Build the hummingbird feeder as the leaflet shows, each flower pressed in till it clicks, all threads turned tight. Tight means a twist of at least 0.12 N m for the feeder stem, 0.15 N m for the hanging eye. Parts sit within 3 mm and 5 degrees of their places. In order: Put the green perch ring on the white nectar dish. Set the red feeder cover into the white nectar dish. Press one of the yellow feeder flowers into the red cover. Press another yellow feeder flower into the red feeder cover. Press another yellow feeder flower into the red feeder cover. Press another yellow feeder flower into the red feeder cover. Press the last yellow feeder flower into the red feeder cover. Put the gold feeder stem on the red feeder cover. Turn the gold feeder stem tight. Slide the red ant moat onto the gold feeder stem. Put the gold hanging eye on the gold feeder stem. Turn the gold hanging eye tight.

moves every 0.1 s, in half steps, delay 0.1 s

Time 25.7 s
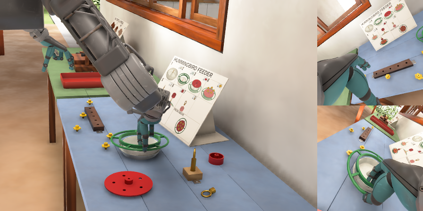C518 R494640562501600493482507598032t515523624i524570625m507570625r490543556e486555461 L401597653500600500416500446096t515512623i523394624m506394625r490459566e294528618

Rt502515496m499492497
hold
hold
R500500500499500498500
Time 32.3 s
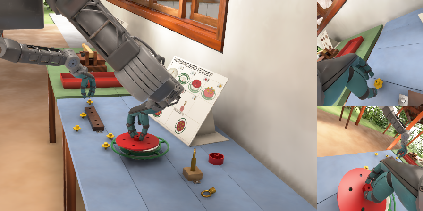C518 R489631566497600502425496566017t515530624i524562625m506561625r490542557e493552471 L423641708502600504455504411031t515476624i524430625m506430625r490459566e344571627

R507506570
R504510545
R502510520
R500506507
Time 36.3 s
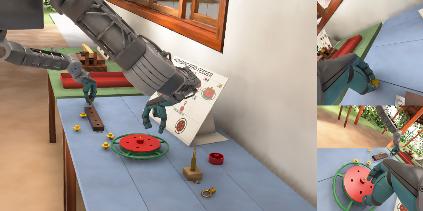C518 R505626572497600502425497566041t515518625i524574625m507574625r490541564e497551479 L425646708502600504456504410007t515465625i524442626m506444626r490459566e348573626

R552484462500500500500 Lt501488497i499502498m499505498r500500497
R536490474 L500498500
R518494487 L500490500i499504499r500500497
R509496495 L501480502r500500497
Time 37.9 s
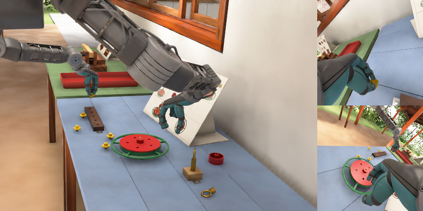C518 R517622564497600502425497566040t515519625i524574625m507574625r490540566e499547475 L429636701502600504449504414005t515464624i524442625m506445625r490458557e343571626

L555496401499530498500
L553496402499530498500
L553496402499530498500
L555496401500530500500
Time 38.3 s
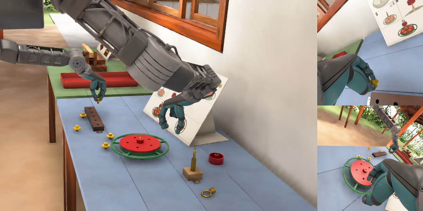C518 R517622563497600502425497566040t515519625i524574625m507574625r490540566e499547475 L440636681503600504432505427005t515464624i524442625m506445625r489458556e341572622

L555496401498530501500
L555496401498530501500
L555496401499530498500
L555494401499530498500
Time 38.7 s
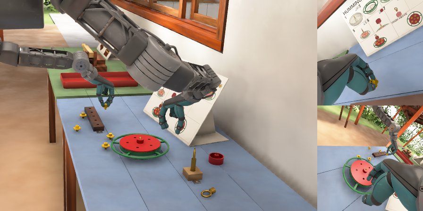C518 R517622563497600502425497566040t515519625i524574625m507574625r490540566e499547475 L451635661503600503418504443005t515464624i524442625m506445625r489458556e343573620

L554496400499530498500
L555496401500530500500
L555496401500530500500
L553496402498530501500
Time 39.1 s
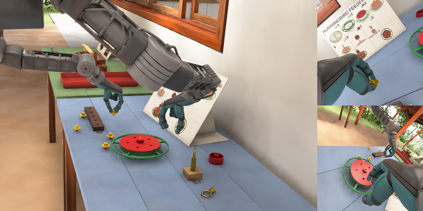C518 R517622563497600502425497566040t515519625i524574625m507574625r490540566e499547475 L462635641504600502408505462005t515464624i524442625m506445625r489458556e349575618

L553496402497530499500
L555496401499530498500
L554496400500530500500
L554494400500530500500
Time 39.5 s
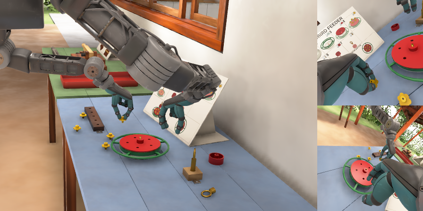C518 R517622563497600502425497566040t515519625i524574625m507574625r490540566e499547475 L473634620504600501402505482005t515464624i524442625m506445625r489458556e357577616

L553496402499530498500
L552498408499530498500
L537502431500524500500
L524504458498516501500t500490497r500499499
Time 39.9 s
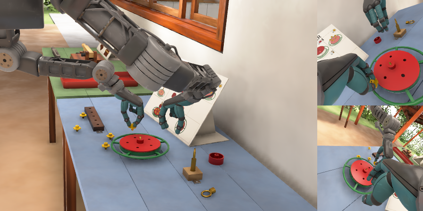C518 R517622563497600502425497566040t515519625i524574625m507574625r490540566e499547475 L484633600505600500400505503005t515464624i524442625m506445625r489458556e368579613

L509506480498508501500t500489496i499506498
L505502492499504498500
L502502496
L499502498500502500500
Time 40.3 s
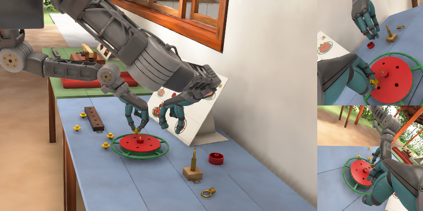C518 R517622563497600502425497566040t515519625i524574625m507574625r490540566e499547475 L488634594505600500401505511005t514464624i524442625m506445625r489457556e373579613

hold
hold
L494504501t501488497m501504498
L490508503i498506498
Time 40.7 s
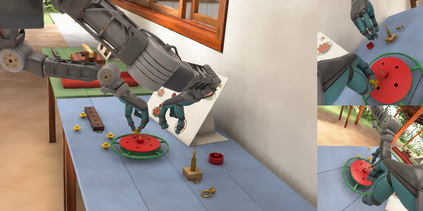C518 R517622563497600502425497566040t515519625i524574625m507574625r490540566e499547475 L487634594505600500401505512005t514464624i524443625m506445625r489457556e373579613

L490508503t501488496
L497504502i498507498
L500504500t502488496m499505498
L500508500
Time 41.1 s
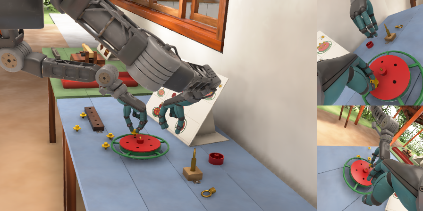C518 R517622563497600502425497566040t515519625i524574625m507574625r490540566e499547475 L486636595504600500401504512005t514464624i523442625m507445625r489457556e371579613

L500512500t502487496
L500514500
L500510500
hold
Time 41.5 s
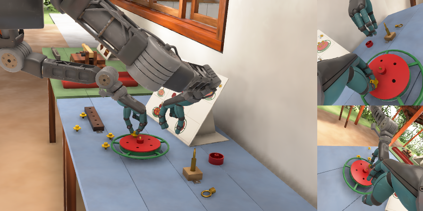C518 R517622563497600502425497566040t515519625i524574625m507574625r490540566e499547475 L486637595505600500401505512005t514464624i523442625m506445625r489457556e372579613

hold
hold
L499512498
L497524499
L496528500
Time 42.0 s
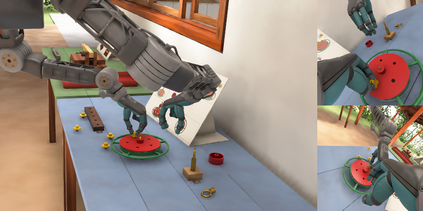C518 R517622563497600502425497566040t515519625i524574625m507574625r490540566e499547475 L486639595505600500401505512005t514464624i523442625m506445625r489457556e372579613

L494528501
L491530501
Li500504498m500505498
hold
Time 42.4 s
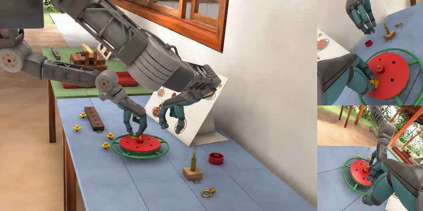C518 R517622564497600502425497566040t515519625i524574625m507574625r490540566e499547475 L486641595506600499401506512005t514465625i523444625m506446625r489457556e372579613

hold
L496512500501500502500t502489497i499503499m500503499
L498498501500500500500t500496499i499501500m500501500
L498484501t500502500i500499500m500499500
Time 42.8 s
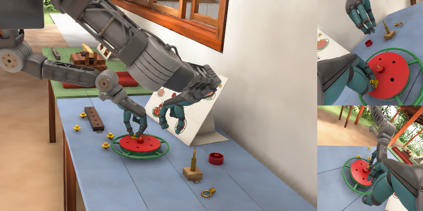C518 R517622564497600502425497566040t515519625i524574625m507574625r490540566e499547475 L486640595505600500401505512005t514464624i524443625m506446625r489457556e372579613

L495470503499502498500t500504500i500498500m500497500
L474466516500514500500t500506500i500496500m500496500
L448472529500530500500t500511500i500488500m500486500r500502504
L421488543500542500500t501509500i500491500r501503506
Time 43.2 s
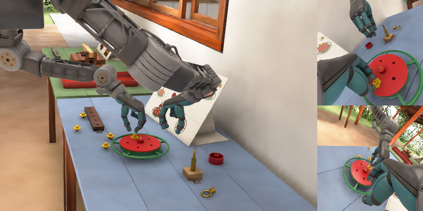C518 R517622563497600502425497566040t515519625i524574625m507574625r490540566e499547475 L483635596506600499402506518014t514469624i524439625m506442625r489457556e369578616

L408502549500548500500i500494500m500491500r500502507
L403512549498550501500r500501506
L404512551498550501500r500500504
L404512554501550502500r500500503
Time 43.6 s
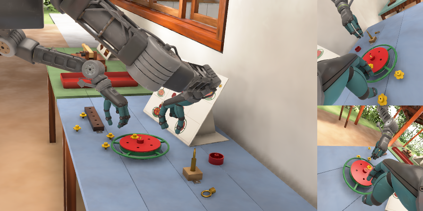C518 R517622563497600502425497566040t515519625i524574625m507574625r490540566e499547475 L465635605505600498413506549031t515477624i524431625m506431625r490460564e358569637

L403510552501552502500
L404512551498552501500t500499500i500499500
L404512551498552501500
L403512549499552503500
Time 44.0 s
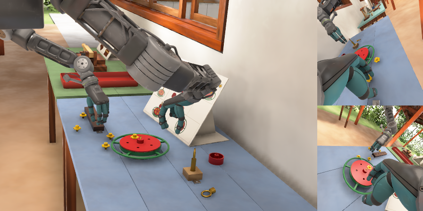C518 R517622563497600502425497566040t515519625i524574625m507574625r490540566e499547475 L445638615504600497436505577031t515476624i524431625m506431625r490459566e351556651

L409510546501550502500
L433510536500540500500
L458506523500528500500
L480504510499516503500
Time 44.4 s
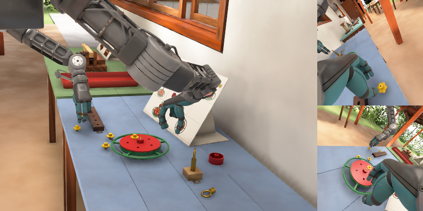C518 R517622564497600502425496566040t515519625i524574625m507574625r490540566e499547475 L429640624503600496463505593031t515476624i524430625m506431625r490459566e345549656

L490502506499508503500
hold
L498500501500502500500
hold
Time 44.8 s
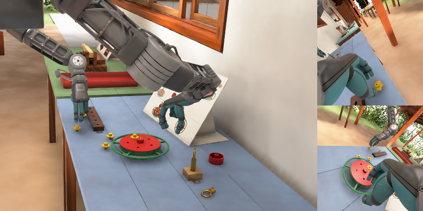C518 R517622563497600502425497566040t515519625i524574625m507574625r490540566e499547475 L427640625502600495468505595031t515476624i524430625m506431625r490459566e345548657

hold
L499512498t500495500i500504500m500504500
L498526497
L499532494t500495500m500504500
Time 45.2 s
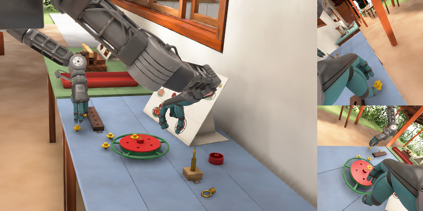C518 R517622564497600502425497566040t515519625i524574625m507574625r490540566e499547475 L427641625502600496469505595026t515474624i524432625m506432625r490459566e345549657

L499528494t500496500i500504500m500504500
L498522497t500496500m500504500
L498516501t500496500i500504500m500505500
L500508500t500496500i500504500m500505500
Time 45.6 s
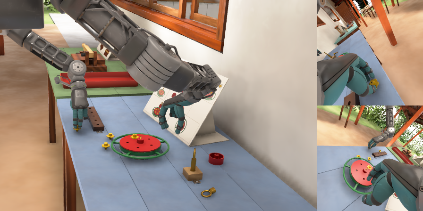C518 R517622563497600502425497566040t515519625i524574625m507574625r490540566e499547475 L427646624502600496469505595017t515469624i524436625m506437625r490459566e347552655

Lt500496500i500504500m500505500
Lt500495500i500504500m500505500
Lt500499500i500504500m500505500
Lt500497499i499501500m500501500
Lt501491497i499502499m500502498r500500498
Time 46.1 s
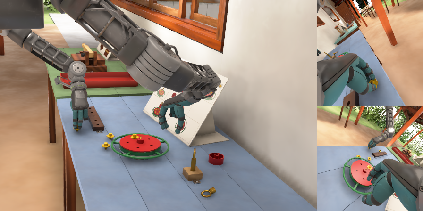C518 R517622563497600502425497566040t515519625i524574625m507574625r490540566e499547475 L427647624502600495469505595009t515466625i524441626m506443626r490459566e347552654

Lt501486495i499504498m500504497r500500497
L502500499
L508490493t501487496i499507498m499506498r500500497
L518480487r500500497
